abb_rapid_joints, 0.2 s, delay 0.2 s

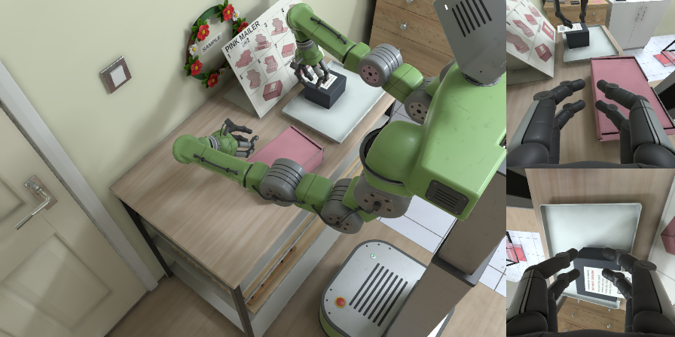R joints 5 26 62 12 64 -155 58, 569 -249 132, -26 0 -97, 96 5 -26, 35, tips 18 -25 146, 18 25 146, -18 26 146, -18 -26 146. L joints 11 25 49 16 111 -141 40, 582 92 144, -17 -83 -53, -98 22 -2, 16, tips 18 16 147, 18 -16 147, -18 -16 146, -18 16 147. Torso joints 711. Base. Camera -64 717 1265, 41 -40 -82, -77 -64 -8
T_ROB_R: MoveAbsJ [5.1,26.3,62.2,12.1,64.1,-154.8,57.7], vmax, fine, tool0;
T_ROB_R: g_MoveTo 34.9;
T_ROB_R: Set_thumb [18.3,-25.5,146.4];
T_ROB_R: Set_index [18.4,25.5,146.4];
T_ROB_R: Set_middle [-18.4,25.6,146.3];
T_ROB_R: Set_ring [-18.4,-25.6,146.4];
T_ROB_L: MoveAbsJ [11.0,25.4,49.1,16.0,110.6,-140.8,40.5], vmax, fine, tool0;
T_ROB_L: g_MoveTo 16.2;
T_ROB_L: Set_thumb [18.1,16.3,146.9];
T_ROB_L: Set_index [18.4,-15.9,146.8];
T_ROB_L: Set_middle [-18.4,-15.9,146.5];
T_ROB_L: Set_ring [-18.4,15.8,146.7];
Set_torso [710.7];
Set_base [0.0,0.0,0.0];

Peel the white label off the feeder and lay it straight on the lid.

T_ROB_R: MoveAbsJ [5.1,26.5,61.9,12.2,64.1,-154.7,57.6], vmax, fine, tool0;
T_ROB_R: g_MoveTo 35.3;
T_ROB_R: Set_thumb [18.3,-25.7,146.4];
T_ROB_R: Set_index [18.4,25.8,146.4];
T_ROB_R: Set_middle [-18.4,25.9,146.3];
T_ROB_R: Set_ring [-18.4,-26.0,146.5];
T_ROB_L: MoveAbsJ [11.0,25.6,48.9,16.0,110.4,-140.7,40.4], vmax, fine, tool0;
T_ROB_L: g_MoveTo 15.8;
T_ROB_L: Set_index [18.4,-15.7,147.0];
T_ROB_L: Set_middle [-18.4,-16.2,146.6];
T_ROB_L: Set_ring [-18.4,15.5,147.0];
Set_base [10.2,-8.2,0.0];
